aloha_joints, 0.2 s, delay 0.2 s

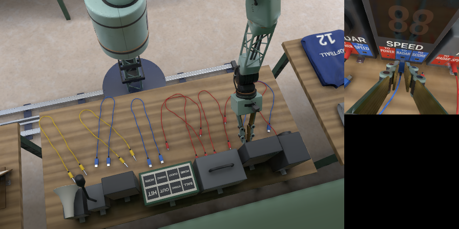R joints 51 63 110 45 -35 -7, 469 -762 63, 0 -64 -77, -100 1 0, 15. Torso joints 286. Base. Camera -6 -1044 1302, 12 37 -92, 97 -25 2
[0.891, 1.107, 1.916, 0.792, -0.608, -0.129, 0.09, 0.286, 0.000, 0.000, 0.000]

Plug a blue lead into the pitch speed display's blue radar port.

[0.906, 1.112, 1.890, 0.790, -0.594, -0.148, 0.00, 0.286, 0.000, 0.000, 0.000]
